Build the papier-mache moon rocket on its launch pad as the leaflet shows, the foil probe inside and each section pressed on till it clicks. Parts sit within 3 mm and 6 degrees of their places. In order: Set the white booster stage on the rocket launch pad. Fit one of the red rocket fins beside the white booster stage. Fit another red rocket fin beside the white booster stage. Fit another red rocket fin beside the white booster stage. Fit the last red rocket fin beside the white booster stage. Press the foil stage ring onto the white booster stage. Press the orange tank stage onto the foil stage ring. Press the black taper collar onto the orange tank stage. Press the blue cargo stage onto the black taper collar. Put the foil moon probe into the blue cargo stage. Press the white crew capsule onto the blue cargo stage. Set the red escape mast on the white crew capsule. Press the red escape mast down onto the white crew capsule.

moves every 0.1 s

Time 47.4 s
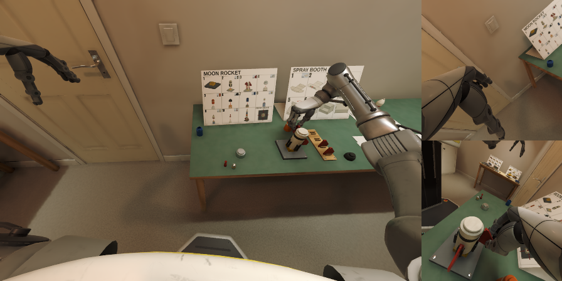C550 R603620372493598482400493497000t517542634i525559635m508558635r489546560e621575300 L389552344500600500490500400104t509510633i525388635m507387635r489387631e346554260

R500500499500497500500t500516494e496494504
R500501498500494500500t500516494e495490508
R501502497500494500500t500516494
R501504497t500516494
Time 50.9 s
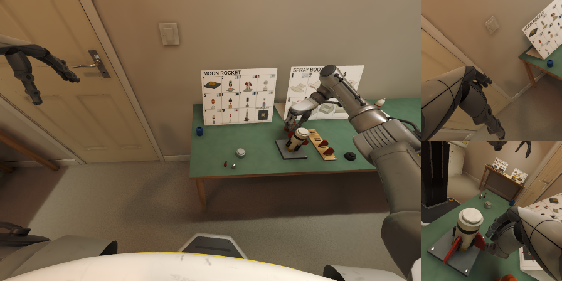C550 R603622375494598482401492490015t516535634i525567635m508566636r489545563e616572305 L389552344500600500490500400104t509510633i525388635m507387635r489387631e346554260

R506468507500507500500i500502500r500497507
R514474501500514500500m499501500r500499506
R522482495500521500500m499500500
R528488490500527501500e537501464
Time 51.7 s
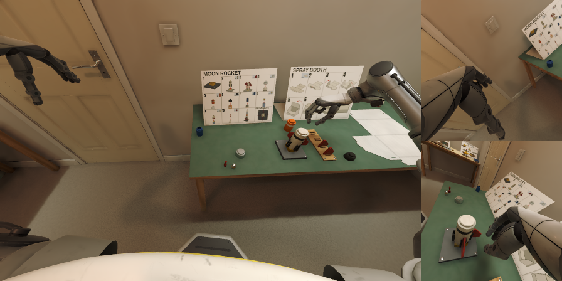C550 R622610371485598490418493556018t516534634i525567635m507568636r489543571e638569282 L389552344500600500490500400104t509510633i525388635m507387635r489387631e346555260

R531500487501532501500e526499454
R531504486500532501500e522499455
R531507486500532500500e519496456
R531509487501532500500
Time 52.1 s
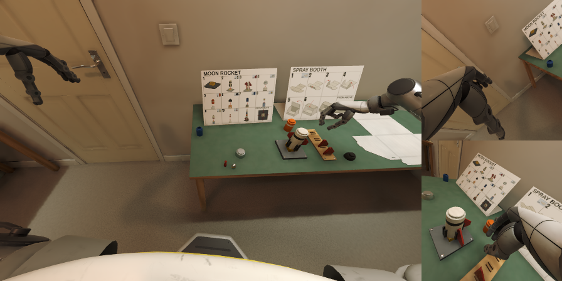C550 R635612366481598497452493588018t516534634i525567635m507568636r489543571e648568262 L389552344500600500490500400104t509510633i525388635m507387635r489387631e346554260

R530509487501531500500
R527512488501529500500
R523517489501525500500
R516525492501518500500
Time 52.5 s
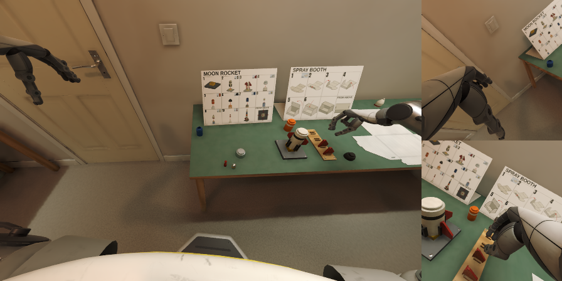C550 R646618362481598505489492599018t516534634i525567635m507568636r489543571e652565248 L389552344500600500490500400104t509510633i525388635m507387635r489387631e346554260

R509533495500510500500
R504537497500504499500
R501538498
R500532499
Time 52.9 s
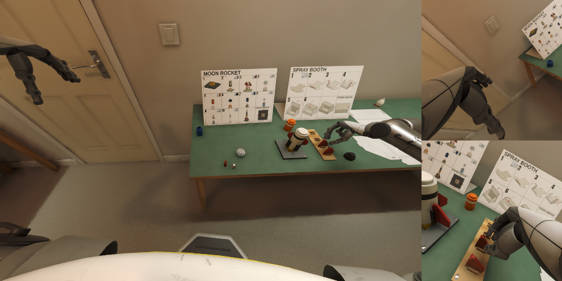C550 R648633361482598506495493600018t516534634i525567635m507568636r489543571e651571246 L389552344500600500490500400104t509510633i525388635m507387635r489387631e346554260

R500523499
R500513499
hold
hold
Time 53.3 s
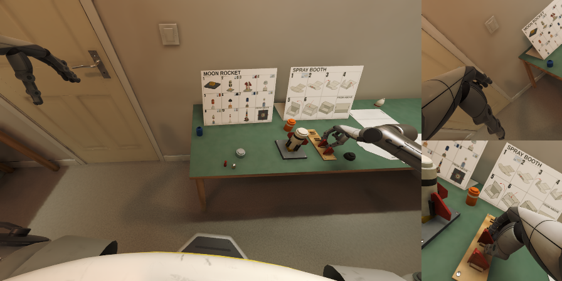C550 R648638362482598507495492600018t516534634i525567635m507568636r489543571e650575247 L389552344500600500490500400104t509510633i525388635m507387635r489387631e346554260

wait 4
R499499499
hold
hold
hold
Rt501504500i500498500m500496500
R500500500t501505500i500496500m500495500
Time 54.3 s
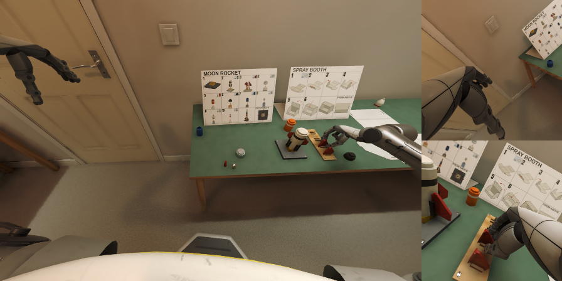C550 R648638362483598507495492600014t516536634i525566635m507565636r489543571e650575247 L389552344500600500490500400104t509510633i525388635m507387635r489387631e346554260

Rt501505500i500496500m500494500
Rt501505500i500496500m500494500
Rt501504500i500496500m500494500
Rt501504500i500496500m500494500
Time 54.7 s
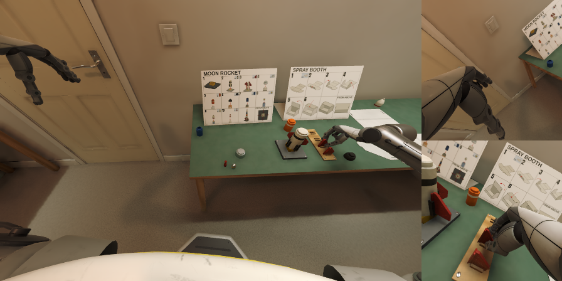C550 R648638362483598507495492600003t517541635i526561635m507559636r489543571e650576247 L389552344500600500490500400104t509510633i525388635m507387635r489387631e346554260

Rt500499500i500495500m500499499
Ri500495500
Rt501506498i500499499m500496498
Rt502514496i499498498m500493498r500501498
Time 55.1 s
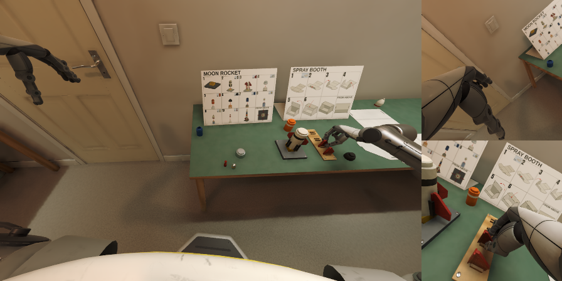C550 R648638362483598507495492600002t517540635i526559635m507557635r489543571e650575247 L389552344500600500490500400104t509510633i525388635m507387635r489387631e346554260

Rt502520493i498496497m499491496r500500497
Rt502519493i498493497m499490495r500500497
Rt502518493i498492497r500500497
Rt502517494r500500497
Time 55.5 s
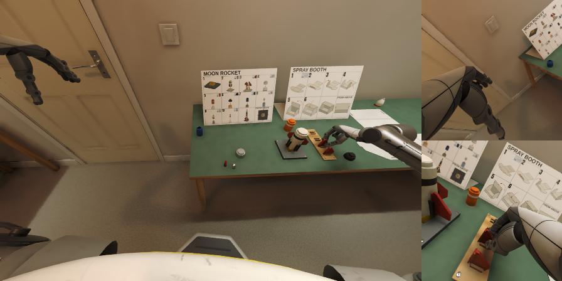C550 R648638362483598507495492600000t517542634i525559635m507557636r489544567e650576247 L389552344500600500490500400104t509510633i525388635m507387635r489387631e346554260

Rt502517494r500500497
R500498499t502517494r500501497
R500494499t502517494r500501497
R499488499500501500500t502517494r500501497
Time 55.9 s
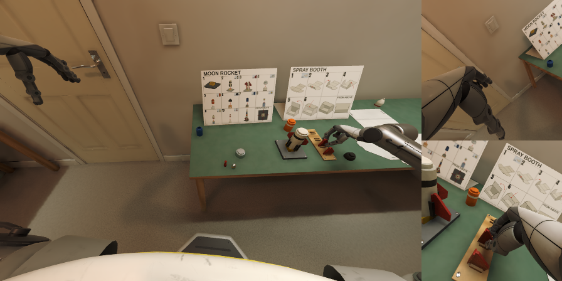C550 R648637362482598507495492600000t517542634i525559635m507557636r489545563e650575247 L389552344500600500490500400104t509510633i525388635m507387635r489387631e346554260

R497478497500504500500t501517494i499493498
R494468495500507500500t501517494m499490495r500501498e506480492
R489460492500512500500t501517494
R484455490500518500500t501517494r500502499
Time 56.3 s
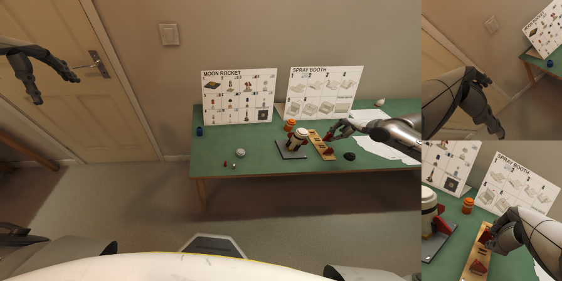C550 R644623360484598509509493599000t517542634i525559635m507557635r489546561e653567243 L389552344500600500490500400104t509510633i525388635m507387635r489387631e346554260

R480452488500522501500t501518494
R479451487500524501500t501518494
R478450486500525500500t501517494
R478450487500525500500t501517494
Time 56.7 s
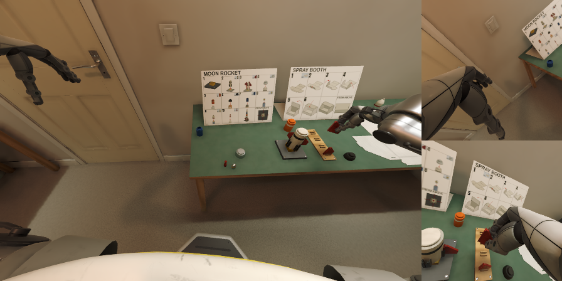C550 R636603355488598515543492590000t517542635i525559635m507557636r489547560e654559238 L389552344500600500490500400104t509510633i525388635m507387635r489387631e346554260

R478450487500524500500t501517494
R478453486499524500500t501517494
R477466486499525500500t501517494
R476484486499525500500t501517494
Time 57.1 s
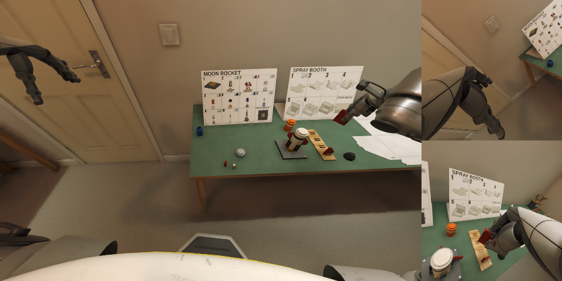C550 R627586350494598519573491568000t517542635i525559635m507557636r489547560e654555243 L390552344500600500490500400104t509510633i525388635m507387635r489387631e346554260

R475508485499525500500t501517493
R474528484498524500500t501517493
R473540484498524501500t501517493m498489494e487533534
R472545484499525500500t501517494e486522535
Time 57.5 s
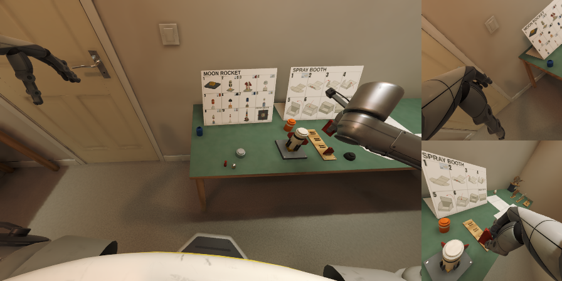C550 R616598343500598520592492538000t517542634i525559635m506556635r489547560e650566255 L390552344500600500490500400104t509510633i525388635m507387635r489387631e346554260

R472546485499524500500t501517494m499490495e487507535
R473545487498523500500t501517494e488486539
R479537492498519500500t501517494e488478538
R486527498498514500500t501517494e488484532
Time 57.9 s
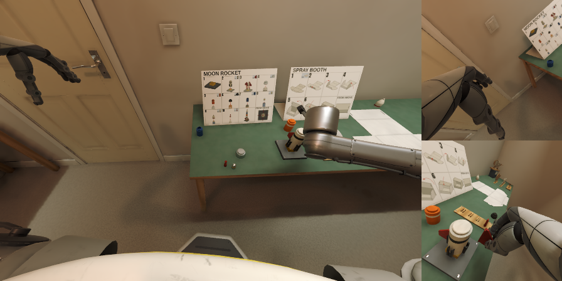C550 R606615339507598519599492508000t517542634i525559635m506556635r489547560e646563270 L390552344500600500490500400104t509510633i525388635m507387635r489387631e346554260

R492518506498508501500t501517494e489493524
R496510511499504501500t501517494
R499505511t501517494
R499502508t501517494
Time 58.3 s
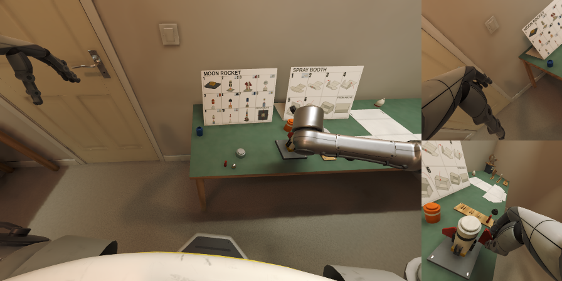C550 R604619343507598518600492502000t517542634i525559635m506556635r489547560e642562277 L390552344500600500490500400104t509510633i525388635m507387635r489387631e346554260

Rt501517494
R501500500t501517494
R501500499t501517494
Rt500517494
Rt500517494
Rt500517494
Rt500517494
R501500499t500517494
Rt500517494
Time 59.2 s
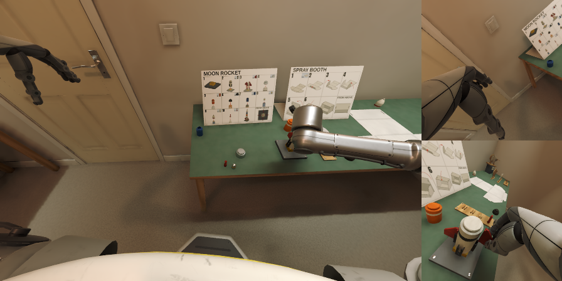C550 R604620344507598518600493503000t517542634i525559635m506556635r489547560e642563278 L390552344500600500490500400104t509510633i525388635m507387635r489387631e346554260

Rt500517494
Rt500517494
Rt500517494
R501499499500498499500t500517494
R501500500500495499500t500517494
R501501501500493499500t500517494
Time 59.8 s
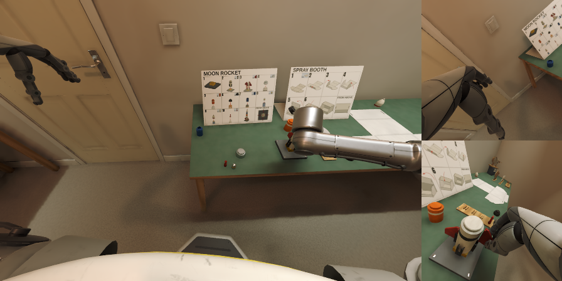C550 R605620345507598518599491507000t517542634i525559635m506556635r489547560e642563277 L390552344500600500490500400104t509510633i525388635m507387635r489387631e346554260

R501501501500492499500t500517494
R501501500500494499500t500517494
R500500499500497500500t500517494
Rt500517494
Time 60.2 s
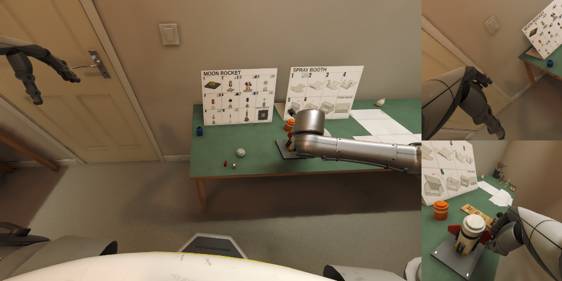C550 R605620345507598518599490514000t517542634i525559635m506556635r489547560e643562276 L390552344500600500490500400104t509510633i525388635m507387635r489387631e346554260

Rt499517494m499490494
Rt499517494
R500500499t499517494
R500502499t499517494m500490495
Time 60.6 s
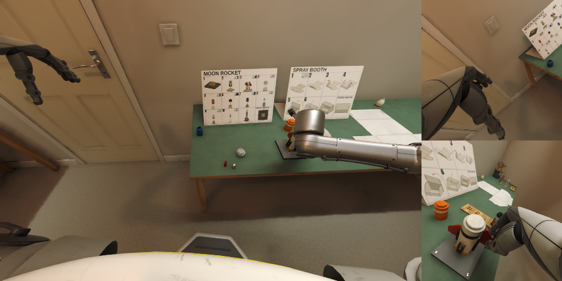C550 R605620345507598518598491514000t517541634i525559635m505556635r489547560e643562276 L390552344500600500490500400104t509510633i525388635m507387635r489387631e346554260

R500504500t499517494
R501505500500499500500t499517494
R501505499t499517494
R500504498t499517494
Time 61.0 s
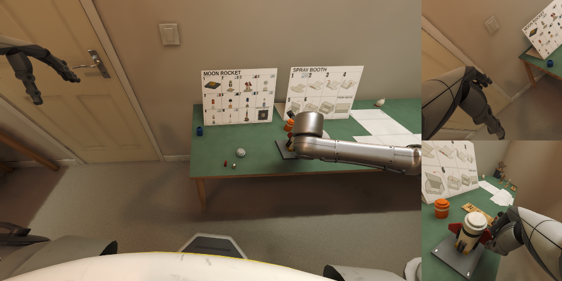C550 R605623345507598518598491515000t517541634i525559635m505556635r489547560e643563276 L390552344500600500490500400104t509510633i525388635m507387635r489387631e346554260

R500503499t499517494
Rt499517494
Rt499517494
Rt498517494
Rt498517494
R501501499t498517494
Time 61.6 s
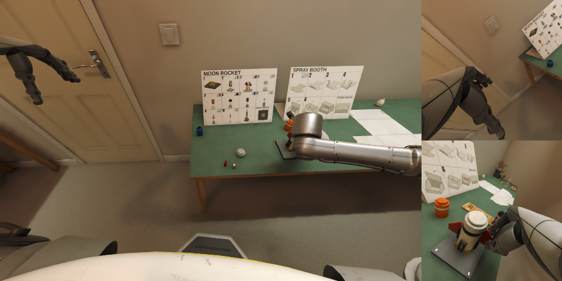C550 R605623345507598518598491515000t517541634i525559635m505556635r489547560e643564276 L390552344500600500490500400104t509510633i525388635m507387635r489387631e346554260

R501506499t498517494
R500510498t498517494
R501513498500499501500t498517494
R501513499t498517494
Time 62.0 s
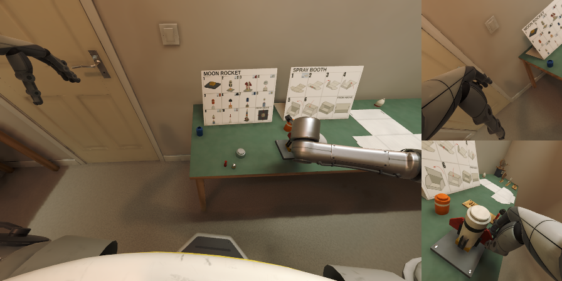C550 R605628345506598518598491516000t517541634i525559635m505556635r489547560e643566275 L390552344500600500490500400104t509510633i525388635m507387635r489387631e346554260

R501512499t498517494e500502500
R501508498500499500500t498517494e499501501
R501503499t498517494
R500500499t497517494
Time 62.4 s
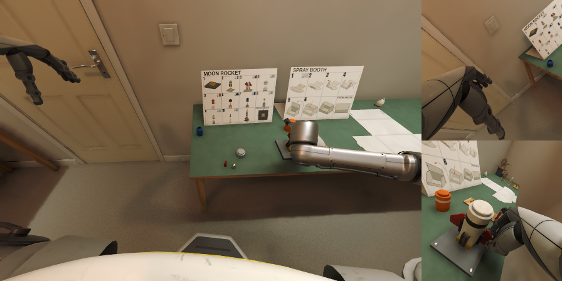C550 R605631345506598518598491517000t517541634i525559635m505556635r489547560e643567275 L390552344500600500490500400104t509510633i525388635m507387635r489387631e346554260

Rt497517494
Rt497517494
Rt498508497i499496498m500495497
R500499499t500501500i500499500m500499500
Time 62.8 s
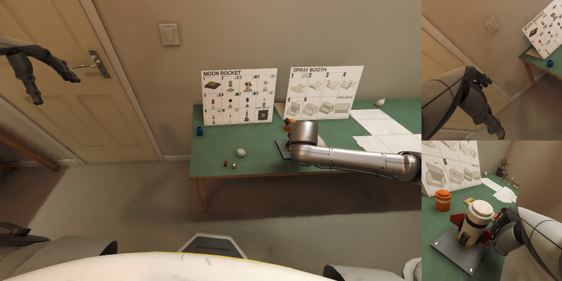C550 R605631345506598518598491517001t517541635i525559635m506556635r489547560e643567275 L390552344500600500490500400104t509510633i525388635m507387635r489387631e346554260

R501498499t500499500i500501500m500501500
Ri500501500
R501496498t500500499i500501500m500501500
R501492495t500499500i500502500m500501500
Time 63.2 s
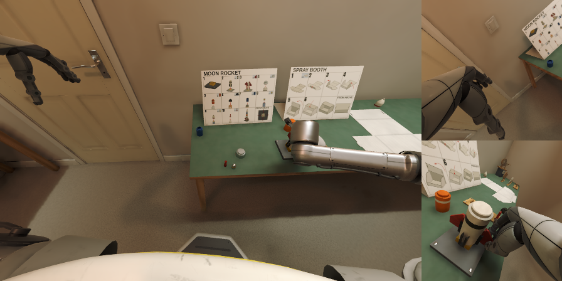C550 R605630345505598518598491517004t517539635i525560635m506558636r489547560e643566275 L390552344500600500490500400104t509510633i525388635m507387635r489387631e346554260

R502484490t499496500i500505500m500505500
R505476485500498500500t499494500i500507500m500509500r500498505
R511476479500494500500t499496500i500505500m501508500
R519481472500488500500r500499506
